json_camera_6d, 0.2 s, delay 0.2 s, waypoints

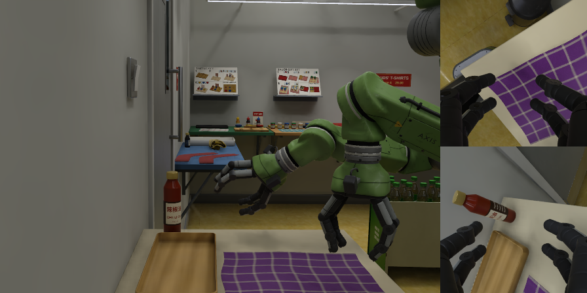R 28 118 1116, -77 53 35, 63 63 45, 79, tips 18 -48 146, 18 47 147, -18 47 147, -18 -47 147. L 238 172 792, -2 99 12, -86 -8 50, 51, tips 18 36 147, 18 -32 146, -18 -32 146, -18 32 146. Base. Camera 372, 1 -99 -12
{"right": {"position": [0.028, 0.118, 1.116], "rotation": [-0.022, -0.572, 0.820, 0.632, 0.627, 0.454], "gripper": 0.079, "thumb": [0.018, -0.048, 0.146], "index": [0.018, 0.047, 0.147], "middle": [-0.018, 0.047, 0.147], "ring": [-0.018, -0.047, 0.147]}, "left": {"position": [0.238, 0.172, 0.792], "rotation": [-0.508, 0.098, -0.856, -0.861, -0.078, 0.502], "gripper": 0.051, "thumb": [0.018, 0.036, 0.147], "index": [0.018, -0.032, 0.146], "middle": [-0.018, -0.032, 0.146], "ring": [-0.018, 0.032, 0.146]}, "base": [0.000, 0.000, 0.000]}

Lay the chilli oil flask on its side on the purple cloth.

{"right": {"position": [-0.013, 0.133, 1.121], "rotation": [-0.117, -0.904, 0.411, 0.439, 0.324, 0.838], "gripper": 0.080, "thumb": [0.018, -0.049, 0.147], "index": [0.018, 0.048, 0.146], "middle": [-0.018, 0.048, 0.146], "ring": [-0.018, -0.048, 0.146]}, "left": {"position": [0.262, 0.191, 0.800], "rotation": [-0.239, 0.116, -0.964, -0.971, -0.039, 0.236], "gripper": 0.055, "thumb": [0.018, 0.036, 0.147], "index": [0.018, -0.035, 0.147], "middle": [-0.018, -0.035, 0.147], "ring": [-0.018, 0.035, 0.147]}, "base": [0.000, 0.000, 0.000]}
